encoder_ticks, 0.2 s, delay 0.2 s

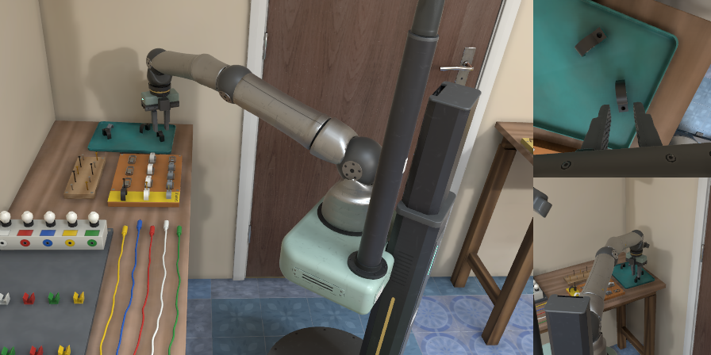R joints 0 73 -33 36 32 76 12, 757 -118 54, 0 0 -100, -51 -86 0, 27. Torso joints 458. Base. Camera -283 1067 866, 40 -75 -53, -85 -52 8
2046,2876,1672,2459,2415,2918,2179,27,458,0,0,2048

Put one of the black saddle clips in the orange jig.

2047,2892,1681,2468,2414,2892,2151,27,458,0,0,2048
